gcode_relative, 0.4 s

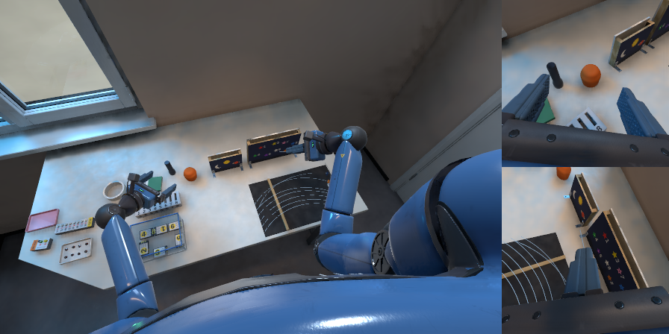R 524 -294 253, 49 55 -67, 86 -22 45, 0. L 579 194 168, 69 -51 -51, -67 -72 -17, 94. Base. Head -16 57. Camera 97 -19 893, 52 -15 -84, -28 -96 0

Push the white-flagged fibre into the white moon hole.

T1 G91 G1 X11.3 Y-20.9 Z16.2 A0.4 B6.8 C-12.9 S0.0
